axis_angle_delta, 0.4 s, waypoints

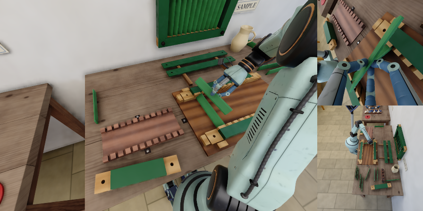R 308 -194 93, -4 65 -76, 23 -73 -64, 4, tips 0 -13 145, 6 5 143, -6 5 144. Base. Head -20 54. Camera 45 185 520, 55 -20 -81, -34 -94 0

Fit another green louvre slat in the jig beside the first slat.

position: -3.2 -6.2 -0.9; rotation: 0.45 0.65 -0.62 13.3; gripper: 0.0; thumb: 0.0 1.1 -0.6; index: -1.0 -0.7 -0.6; middle: 1.1 -0.8 -0.7
base: 0.0 0.0 0.0
